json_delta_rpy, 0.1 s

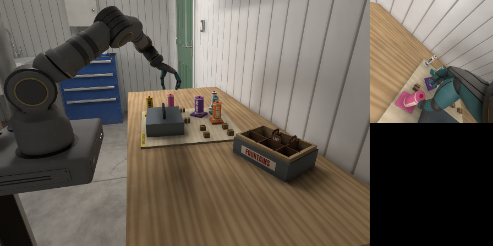R 459 382 130, 0 0 -100, 98 -20 0, 43, tips 13 12 105, 18 67 105, 3 67 106. Base. Camera 309 -610 370, 20 90 -39, 98 -22 -1

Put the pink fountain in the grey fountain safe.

{"arm": {"position": {"x": -0.9, "y": -0.6, "z": -8.5}, "grip": 0.54}}
